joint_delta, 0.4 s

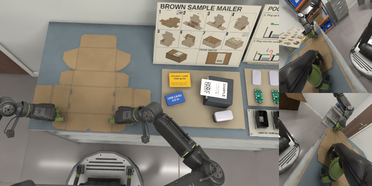R joints 24 52 -45 112 86 -61 -54, 348 -145 -1, 1 11 -99, 2 99 11, 29, tips 16 16 107, 16 77 108, 6 43 74, -10 40 66, -21 39 60. L joints 37 59 -61 109 97 -53 -61, 352 164 -1, 1 -11 -99, 2 99 -11, 29, tips 16 -16 107, 16 -77 108, 6 -43 74, -10 -40 66, -22 -39 60. Torso joints 416. Base. Camera 164 -228 1014, 31 1 -95, 3 -100 0

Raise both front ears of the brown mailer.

R500489495496495502501500t500500500i500500500m500500500r500500500l500500500 L499490496498493503506501t499500500i500500500m500500500r500500500l500500500 B500500500
